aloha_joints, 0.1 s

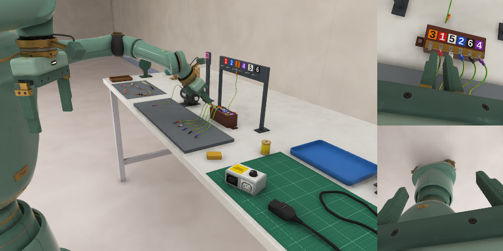R joints 129 41 -83 125 -103 121 -135, 386 -143 216, 0 0 -100, 0 -100 0, 110. L joints 113 54 -106 89 78 -80 -79, 683 421 81, 54 36 -76, 55 -84 -1, 11. Torso joints 199. Base. Camera 719 -647 416, -10 92 -38, 99 10 0
[1.973, 0.945, -1.854, 1.545, 1.364, -1.404, -1.385, 0.10, 2.259, 0.713, -1.456, 2.174, -1.799, 2.105, -2.351, 1.00, 0.199, 0.000, 0.000, 0.000]

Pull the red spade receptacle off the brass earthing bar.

[1.936, 0.924, -1.852, 1.484, 1.334, -1.349, -1.417, 0.10, 2.259, 0.713, -1.455, 2.175, -1.799, 2.105, -2.350, 1.00, 0.199, 0.000, 0.000, 0.000]
